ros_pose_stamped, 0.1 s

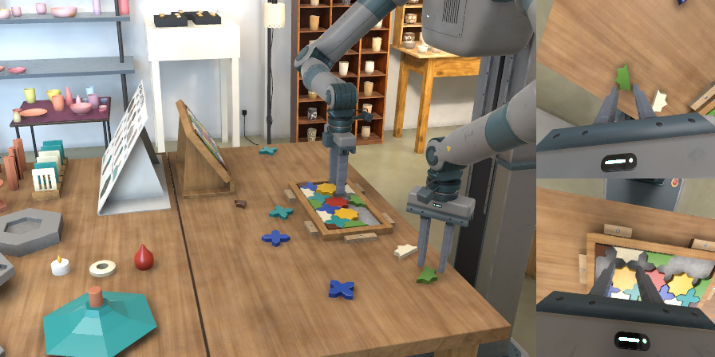R 356 -64 38, 0 0 -100, 0 100 0, 49. L 286 354 26, 0 -1 -100, 69 -72 0, 35. Base. Camera 893 1299 683, -22 -89 -40, -97 24 1
right_pose: {position: {x: 0.3563, y: -0.0641, z: 0.0382}, orientation: {x: 0.000, y: -1.000, z: 0.001, w: 0.001}}
right_gripper: {position: 0.0487}
left_pose: {position: {x: 0.2863, y: 0.3544, z: 0.0257}, orientation: {x: 0.928, y: 0.372, z: -0.002, w: 0.003}}
left_gripper: {position: 0.0347}
base: {forward: 0.0000, left: 0.0000, turn_left: 0.000}

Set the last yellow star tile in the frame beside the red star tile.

right_pose: {position: {x: 0.3562, y: -0.0644, z: 0.0295}, orientation: {x: 0.001, y: -1.000, z: 0.000, w: 0.001}}
right_gripper: {position: 0.0387}
left_pose: {position: {x: 0.2863, y: 0.3543, z: 0.0199}, orientation: {x: 0.928, y: 0.372, z: -0.002, w: 0.003}}
base: {forward: 0.0001, left: 0.0001, turn_left: 0.000}
